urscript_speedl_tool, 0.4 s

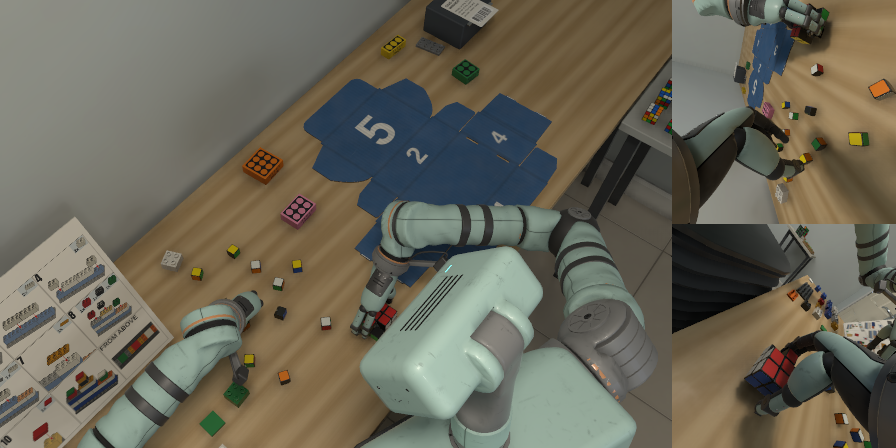R 62 1146 533, 0 100 0, -62 0 -78, 70, tips 12 -2 105, 20 80 106, 5 80 106. L -179 1083 502, -36 91 21, -62 -7 -78, 18, tips 13 -18 105, 13 -61 105, 5 -37 62. Base. Camera 1185, -1 84 54, 100 1 0

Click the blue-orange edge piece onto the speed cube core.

speedl(in_tool([0.000, 0.000, 0.013, 0.00, 0.00, 0.00]), a=5) # right
rq_move(134) # right
set_thumb([0.000, 0.025, 0.000]) # right
set_index([0.000, -0.031, 0.000]) # right
set_middle([-0.001, -0.014, 0.000]) # right
speedl(in_tool([0.000, 0.000, 0.000, 0.00, 0.00, 0.00]), a=5) # left
rq_move(196) # left
set_thumb([0.000, 0.000, 0.000]) # left
set_index([0.000, 0.000, 0.000]) # left
set_middle([0.000, 0.000, 0.000]) # left
set_base([0.000, 0.000, 0.000])
